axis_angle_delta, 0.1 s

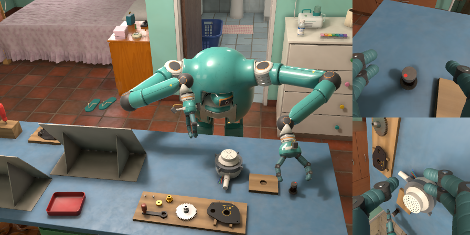R 519 -82 185, 58 20 -79, -76 -25 -61, 34, tips 0 -26 146, 12 25 147, -12 25 146. L 650 337 84, 82 14 -55, 16 -99 0, 95, tips 0 58 145, 12 -54 147, -12 -55 146. Base. Camera 1775 84 1155, -81 -15 -57, -14 99 -6

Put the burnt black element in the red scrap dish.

right gripper: 3.4; thumb: 0.0 0.0 0.0; index: 0.0 0.0 0.0; middle: 0.0 -0.1 0.1
left position: 0.0 0.0 -1.6; gripper: 7.9; thumb: 0.0 -0.6 0.0; index: 0.0 1.2 0.0; middle: 0.0 1.2 0.0
